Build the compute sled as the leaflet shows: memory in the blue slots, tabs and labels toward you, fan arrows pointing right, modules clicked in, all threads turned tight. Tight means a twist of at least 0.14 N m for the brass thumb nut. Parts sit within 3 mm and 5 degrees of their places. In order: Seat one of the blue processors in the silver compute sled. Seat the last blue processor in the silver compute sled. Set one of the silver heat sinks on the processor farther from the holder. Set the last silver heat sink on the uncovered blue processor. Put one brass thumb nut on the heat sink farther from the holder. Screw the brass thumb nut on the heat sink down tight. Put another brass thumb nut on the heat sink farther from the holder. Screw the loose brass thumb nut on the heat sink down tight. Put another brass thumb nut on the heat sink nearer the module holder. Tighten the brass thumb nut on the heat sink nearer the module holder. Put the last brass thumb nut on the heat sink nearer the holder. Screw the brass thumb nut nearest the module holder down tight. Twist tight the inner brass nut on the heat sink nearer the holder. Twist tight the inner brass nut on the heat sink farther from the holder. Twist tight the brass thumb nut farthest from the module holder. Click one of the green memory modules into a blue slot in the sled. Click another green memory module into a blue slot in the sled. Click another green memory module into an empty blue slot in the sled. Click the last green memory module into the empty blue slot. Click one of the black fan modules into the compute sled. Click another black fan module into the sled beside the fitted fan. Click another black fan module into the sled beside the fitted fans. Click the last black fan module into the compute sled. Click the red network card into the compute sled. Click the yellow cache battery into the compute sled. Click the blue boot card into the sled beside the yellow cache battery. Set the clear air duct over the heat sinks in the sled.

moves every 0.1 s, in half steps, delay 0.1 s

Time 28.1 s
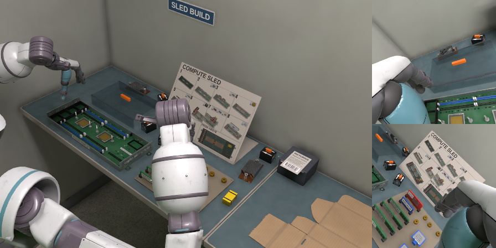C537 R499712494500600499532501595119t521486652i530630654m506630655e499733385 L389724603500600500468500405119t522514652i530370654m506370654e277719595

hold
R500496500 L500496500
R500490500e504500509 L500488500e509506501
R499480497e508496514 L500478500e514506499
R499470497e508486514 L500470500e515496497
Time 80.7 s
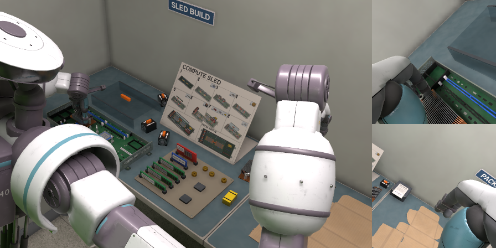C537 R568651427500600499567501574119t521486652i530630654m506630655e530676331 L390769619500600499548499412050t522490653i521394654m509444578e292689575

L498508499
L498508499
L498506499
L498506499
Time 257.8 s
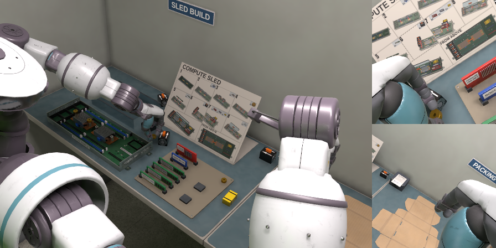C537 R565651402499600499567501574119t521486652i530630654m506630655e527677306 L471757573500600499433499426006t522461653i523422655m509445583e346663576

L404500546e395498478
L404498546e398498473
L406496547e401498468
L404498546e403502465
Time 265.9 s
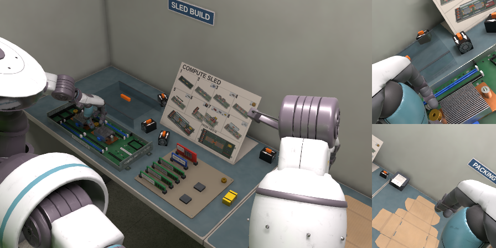C537 R565651402500600499567501574119t521486652i530630654m506630655e527677306 L409767603500600500433500426011t521464653i524420655m509444592e290667554

Lt499489498i502512498
Lt498489498
Lt497489497i503511497
Lt497488497i504511497
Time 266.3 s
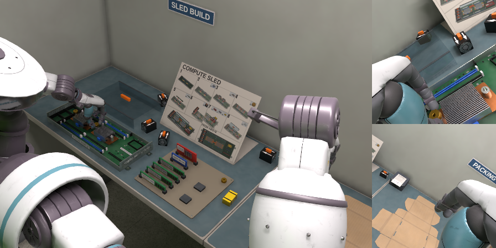C537 R565651402500600499567501574119t521486652i530630654m506630655e527677306 L409767603500600500433500426006t520460653i525424655m509444592e290667554

Lt497487497i505512496
Lt497486498i505512497
Lt498485498i504513497
Lt500485498i502512497
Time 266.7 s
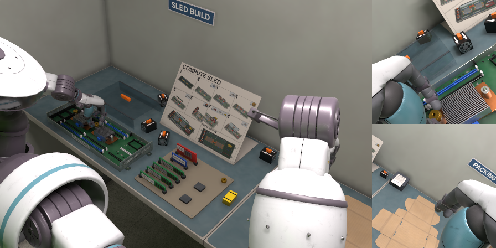C537 R565651402500600499567501574119t521486652i530630654m506630655e527677306 L409768603500600500433500426002t514458653i531427655m509444592e290667554

Lt501486498i500512497
Lt497498500i503500500
Lt495501500i505497501
Lt496502500i504495501
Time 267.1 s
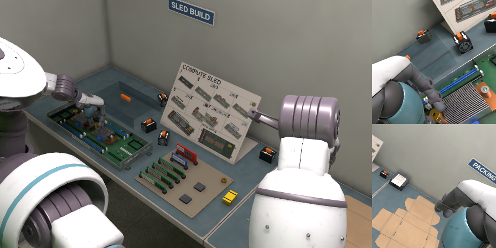C537 R565651402500600499567501574119t521486652i530630654m506630655e527677306 L409767602499600500433500426000t507454653i536432655m509444592e289667554

Lt500505500i500494500
Lt508508500i493492500
Lt514509500i487492500
Lt515507500i487494500
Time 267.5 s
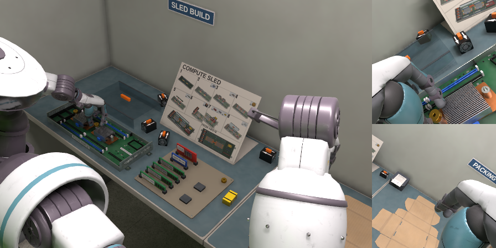C537 R565651402500600499567501574119t521486652i530630654m506630655e527677306 L409768603499600500433500426006t509460653i535423655m509444592e290667554

Lt509501499i491500499
Lt505493498i497508498
Lt502487498i500513498
Lt499488498i501512498
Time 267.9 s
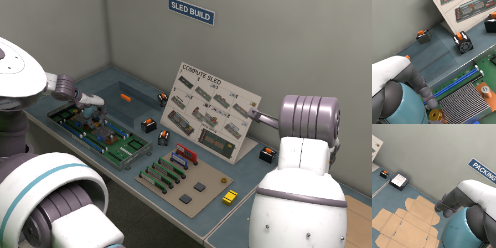C537 R565651402500600499567501574119t521486652i530630654m506630655e527677306 L409768603500600500433500426009t521462652i524422654m509444592e290667554

Li502510498
Lt498489497i503510497
Lt497488497i504511497
Lt497487498i505511497
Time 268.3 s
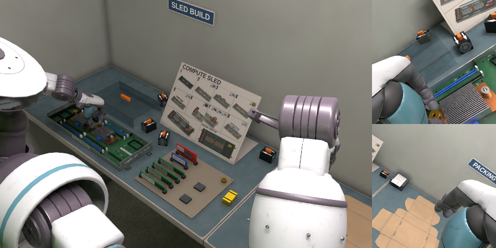C537 R565651402500600499567501574119t521486652i530630654m506630655e527677306 L409767603500600500433500426005t520460653i525425655m509444592e290667554

Lt497486498i505512497
Lt497485498i504512497
Lt499485498i503513497
Lt501485498i501512497
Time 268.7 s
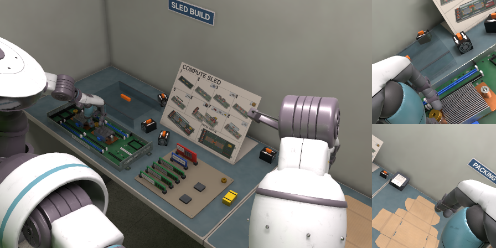C537 R565651402500600499567501574119t521486652i530630654m506630655e527677306 L409767602500600500433500426001t512458653i532428655m509444592e290667554

Lt497497499i503501500
Lt496500499i504497500
Lt495502499i505496500
Lt498503500i502495500
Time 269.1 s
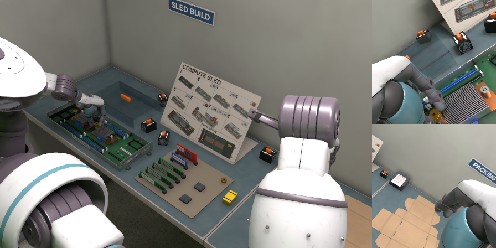C537 R565651402500600499567501574119t521486652i530630654m506630655e527677306 L409767602499600500433500426000t506455653i538430655m509444592e290667554

L500500500501500498500t505507500i496492500
Lt512509500i489491500
Lt515508500i486493500
Lt511503500i489498500
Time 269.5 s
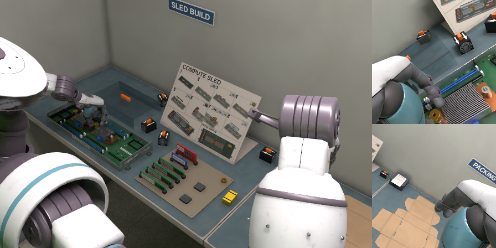C537 R565651402500600499567501574119t521486652i530630654m506630655e527677306 L409768603500600501433500426007t510461653i535422655m509444592e289667554

Lt506496499i494505499
Lt503489498i499511498
Lt502486498i501513498
Lt499489498i502512498
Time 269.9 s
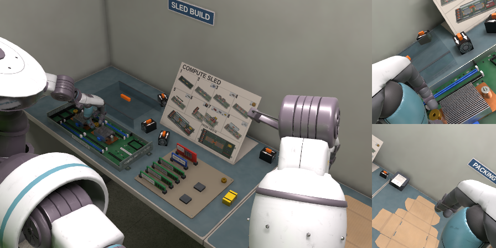C537 R565651402500600499567501574119t521486652i530630654m506630655e527677306 L409768603500600501433501426007t521461652i524423654m509444592e289667554

Lt498489498
L500502500t497489497i504511497
Lt497488497i505512496
Lt497487497i505512496
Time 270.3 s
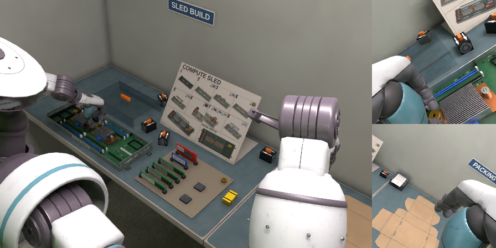C537 R565651402500600499567501574119t521486652i530630654m506630655e527677306 L409767603500600501433501426005t518460653i525424655m509444592e289667554

Lt498486498i504512497
Lt499486498i503512497
Lt500486498i502512497
Lt502486498i500512497
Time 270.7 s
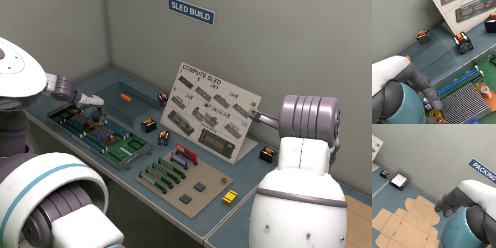C537 R565651402500600499567501574119t521486652i530630654m506630655e527677306 L409767602500600501433501426000t510456653i534429655m509444592e289667554

Lt497499500i504500500
Lt495501500i505496500
Lt496503500
Lt502506500i499493501
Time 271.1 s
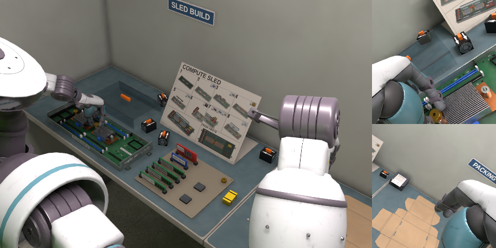C537 R565651402500600499567501574119t521486652i530630654m506630655e527677306 L409768603500600501433501426000t505455653i538430654m509444592e289667554

Lt510509500i492491501
Lt515509500i486492500
Lt513505500i487496500
Lt508499499i492502499
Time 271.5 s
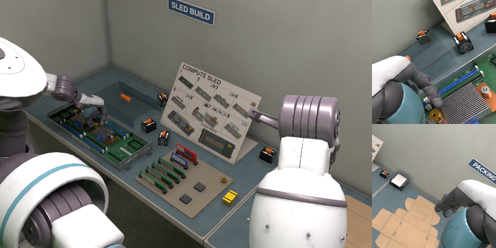C537 R565651402500600499567501574119t521486652i530630654m506630655e527677306 L409768603500600501433501426010t513463653i532420655m509444592e289667554

Lt504491499i498509499
Lt503487498i501513498
Lt499488498i501512498
Li502510497
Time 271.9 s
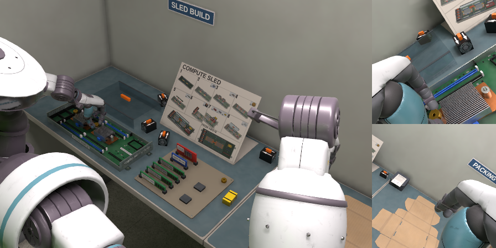C537 R565651402500600499567501574119t521486652i530630654m506630655e527677306 L409768603500600501433501426006t521461653i524424655m509444592e289667554

Lt498489497i503511497
Lt497488497i504511496
Lt496487498i505511497
Lt496486498i505512497
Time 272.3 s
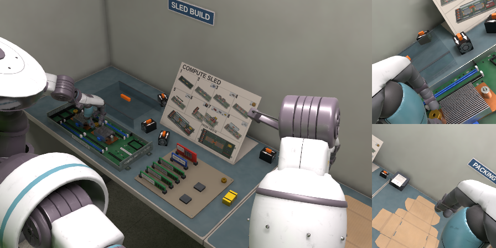C537 R565651402500600499567501574119t521486652i530630654m506630655e527677306 L409768603500600501433501426005t517460653i527425655m509444592e289667554

Lt498485498i505512497
Lt500485498i503513497
Lt501486498
Lt496497499i503500500
